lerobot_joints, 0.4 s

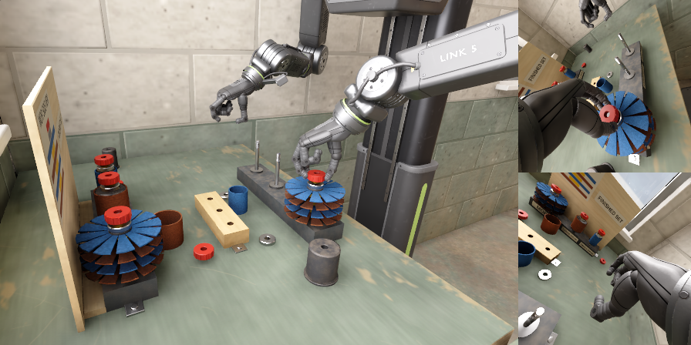R joints -23 23 -28 129 -22 -61 44, 351 -142 152, 18 -1 -98, 98 -3 18, 26, tips 13 13 90, 13 66 91, 5 37 62, -8 34 55, -18 33 50. L joints 28 64 -85 126 17 -34 30, 291 149 121, -1 1 -100, -58 81 1, 27, tips 13 -18 104, 20 -57 105, 5 -57 104, -8 -33 51, -17 -33 46. Torso joints 933. Base. Camera 657 595 358, -44 -81 -39, -89 46 4
{"right_j1.pos": -22.7, "right_j2.pos": 23.4, "right_j3.pos": -27.5, "right_j4.pos": 128.9, "right_j5.pos": -22.2, "right_j6.pos": -60.7, "right_j7.pos": 43.5, "right_grip.pos": 32, "right_thumb_x.pos": 13.2, "right_thumb_y.pos": 12.8, "right_thumb_z.pos": 90.1, "right_index_x.pos": 13.4, "right_index_y.pos": 66.1, "right_index_z.pos": 91.3, "right_middle_x.pos": 5.3, "right_middle_y.pos": 36.5, "right_middle_z.pos": 62.0, "right_ring_x.pos": -8.4, "right_ring_y.pos": 33.6, "right_ring_z.pos": 55.1, "right_little_x.pos": -18.1, "right_little_y.pos": 33.0, "right_little_z.pos": 50.0, "left_j1.pos": 28.0, "left_j2.pos": 64.1, "left_j3.pos": -84.6, "left_j4.pos": 125.7, "left_j5.pos": 17.2, "left_j6.pos": -34.1, "left_j7.pos": 29.8, "left_grip.pos": 33, "left_thumb_x.pos": 12.8, "left_thumb_y.pos": -17.7, "left_thumb_z.pos": 104.2, "left_index_x.pos": 19.6, "left_index_y.pos": -56.7, "left_index_z.pos": 105.2, "left_middle_x.pos": 5.2, "left_middle_y.pos": -57.4, "left_middle_z.pos": 104.5, "left_ring_x.pos": -7.9, "left_ring_y.pos": -33.4, "left_ring_z.pos": 50.8, "left_little_x.pos": -17.1, "left_little_y.pos": -32.8, "left_little_z.pos": 45.8, "t1.pos": 932.7, "forward.pos": 0.0, "left.pos": 0.0, "turn_left.pos": 0.0}

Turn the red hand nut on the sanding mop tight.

{"right_j1.pos": -22.7, "right_j2.pos": 23.4, "right_j3.pos": -27.5, "right_j4.pos": 128.9, "right_j5.pos": -22.2, "right_j6.pos": -60.7, "right_j7.pos": 43.5, "right_grip.pos": 32, "right_thumb_x.pos": 13.1, "right_thumb_y.pos": 12.8, "right_thumb_z.pos": 90.1, "right_index_x.pos": 13.4, "right_index_y.pos": 66.1, "right_index_z.pos": 91.2, "right_middle_x.pos": 5.3, "right_middle_y.pos": 36.6, "right_middle_z.pos": 62.1, "right_ring_x.pos": -8.5, "right_ring_y.pos": 33.7, "right_ring_z.pos": 55.2, "right_little_x.pos": -17.6, "right_little_y.pos": 33.2, "right_little_z.pos": 49.5, "left_j1.pos": 66.1, "left_j2.pos": 56.2, "left_j3.pos": -118.2, "left_j4.pos": 113.8, "left_j5.pos": 91.8, "left_j6.pos": -27.8, "left_j7.pos": -60.6, "left_grip.pos": 15, "left_thumb_x.pos": 14.6, "left_thumb_y.pos": -36.3, "left_thumb_z.pos": 99.5, "left_index_x.pos": 18.3, "left_index_y.pos": -46.4, "left_index_z.pos": 102.5, "left_middle_x.pos": 5.2, "left_middle_y.pos": -49.7, "left_middle_z.pos": 101.9, "left_ring_x.pos": -7.8, "left_ring_y.pos": -34.3, "left_ring_z.pos": 47.7, "left_little_x.pos": -17.4, "left_little_y.pos": -33.9, "left_little_z.pos": 43.7, "t1.pos": 932.9, "forward.pos": -0.1, "left.pos": 0.0, "turn_left.pos": 0.0}
